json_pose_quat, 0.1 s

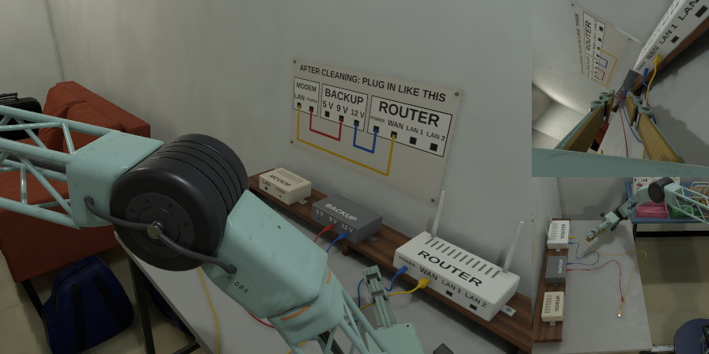R 825 -525 117, 66 75 1, 28 -22 -93, 30. Base. Camera 246 -870 672, 57 70 -44, 78 -63 1
{"arm": {"position": [0.825, -0.525, 0.117], "rotation": [0.610, -0.691, 0.123, -0.367], "gripper": 0.030}, "base": [0.000, 0.000, 0.000]}

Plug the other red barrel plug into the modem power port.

{"arm": {"position": [0.807, -0.485, 0.121], "rotation": [0.605, -0.708, 0.032, -0.363]}}
